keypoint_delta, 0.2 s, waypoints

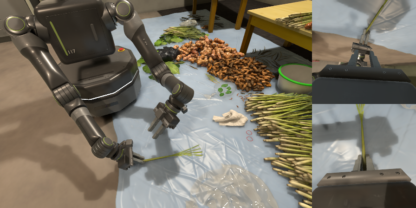R -131 692 355, 62 78 10, 16 0 -99, 12. L -61 543 401, -63 71 -33, 47 0 -88, 34. Camera 708, -6 68 73, 100 9 0

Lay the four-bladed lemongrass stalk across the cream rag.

R497490497500499500500499509
